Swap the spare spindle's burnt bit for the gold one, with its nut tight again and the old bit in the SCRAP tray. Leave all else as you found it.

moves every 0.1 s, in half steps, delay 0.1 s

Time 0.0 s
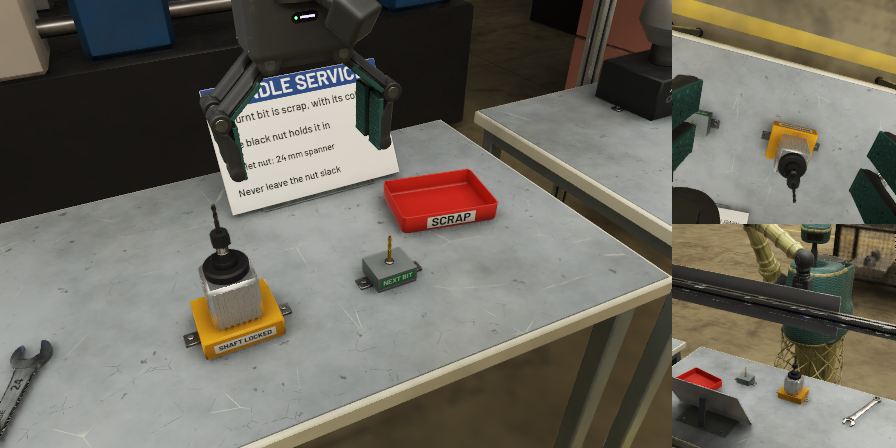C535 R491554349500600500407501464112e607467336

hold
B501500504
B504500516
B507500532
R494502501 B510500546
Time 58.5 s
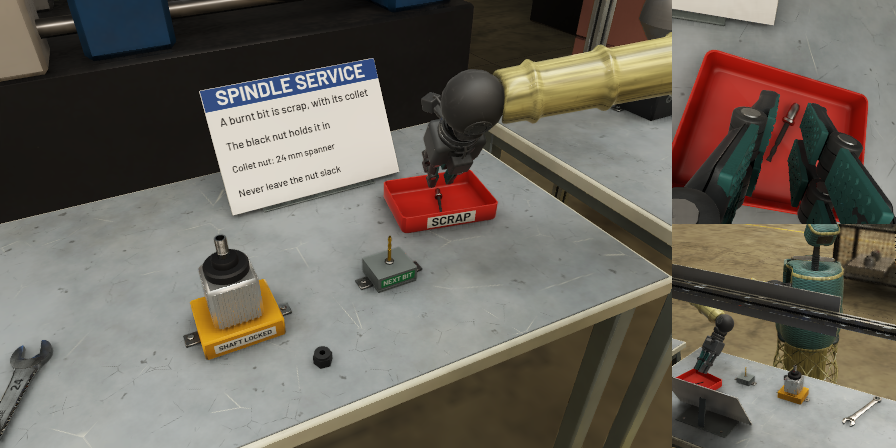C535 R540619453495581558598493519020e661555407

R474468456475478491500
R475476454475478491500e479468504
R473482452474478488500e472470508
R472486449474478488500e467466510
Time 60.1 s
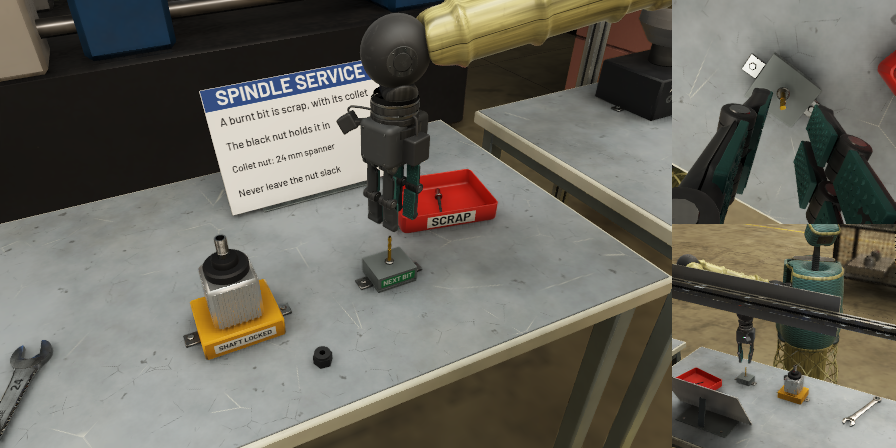C535 R515610409501600500573499568030e633528412

R500500498
hold
R500502498500500500492
R504512499
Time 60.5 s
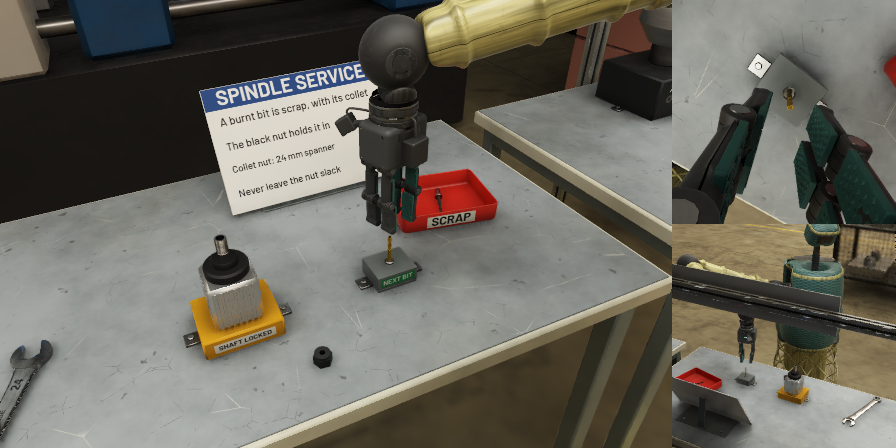C535 R515610408500600500573500568030e632528412

R507526495
R509540494
R509548494
R507546497
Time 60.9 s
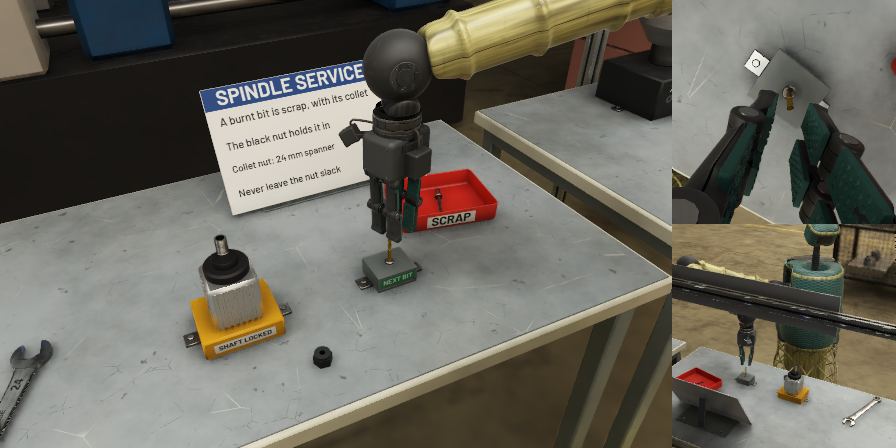C535 R516616408500600500573500568022e633530413

R502538498e498518508
R500528498
R500520498
R498510498
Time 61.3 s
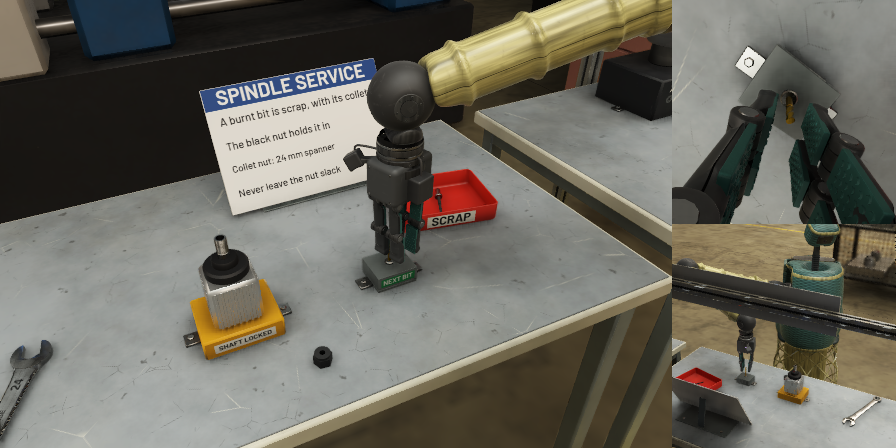C535 R517625407501600500573500568022e632533414

hold
hold
R500498500500500500478
hold
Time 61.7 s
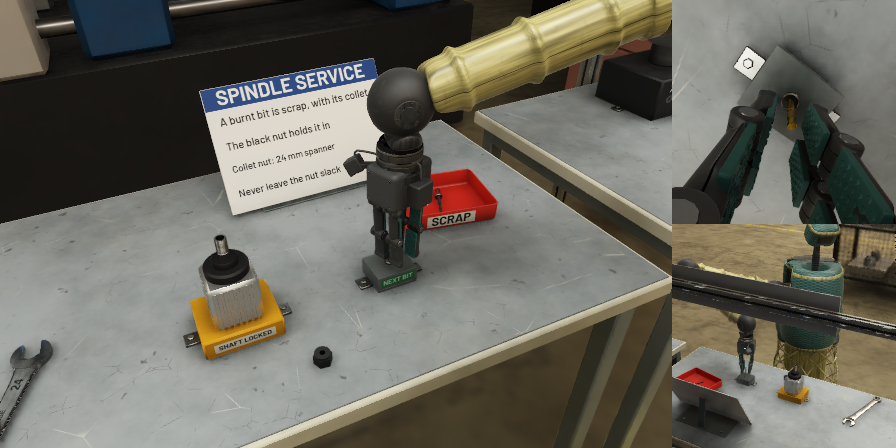C535 R517626407500600500573500568022e632533415

hold
hold
hold
hold
R500486498
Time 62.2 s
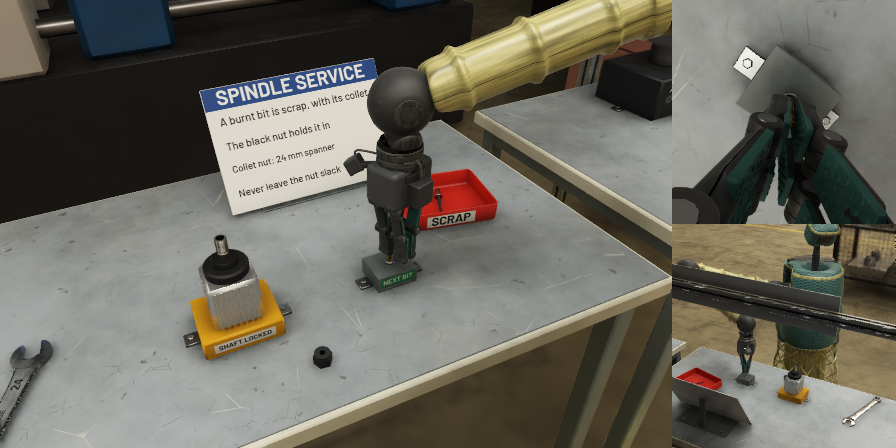C535 R517626407500600500573500568004e632533415

R500470498
R498452498500496500500
R495440497500492500500
R479428492500486500500e491474492
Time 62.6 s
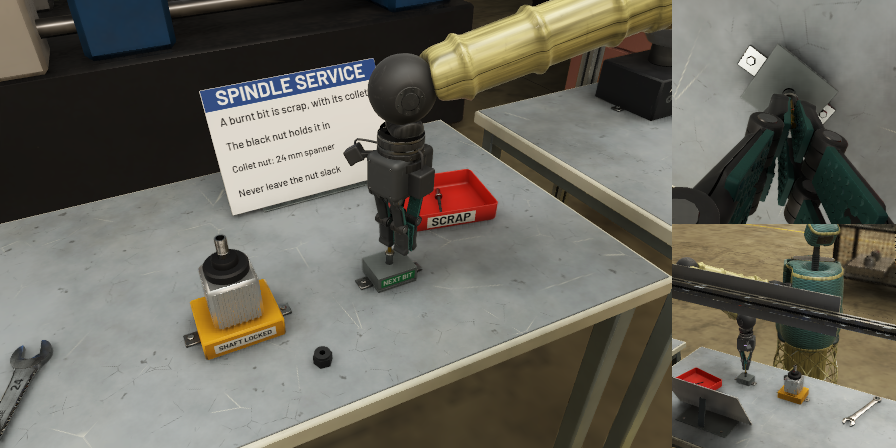C535 R517618407500600500572500570004e634531413

R462420484500480500500e473464494
R445424478500478500500e448454495
R436432472500478500500e438450495
R430434471500478500500e432450494
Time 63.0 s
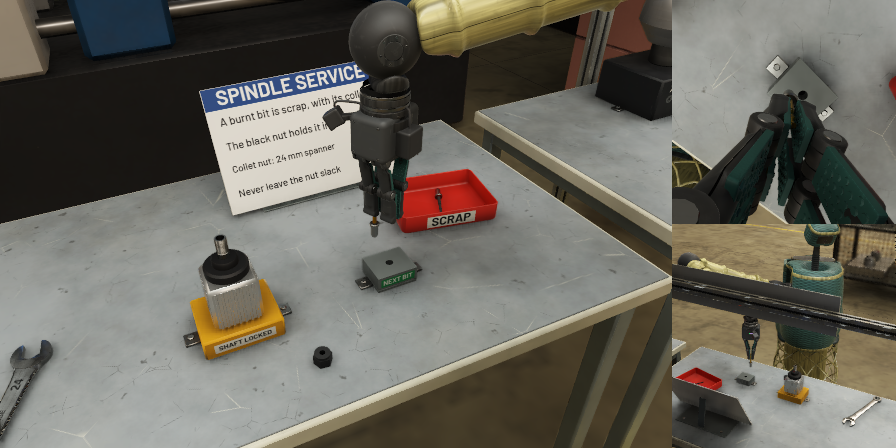C535 R510604404500600500562500578004e628524412

R428438471500478500500e430454492
R425442470500478500500e428458491
R423448468500478500500e426462491
R419456467500478502500e420466490
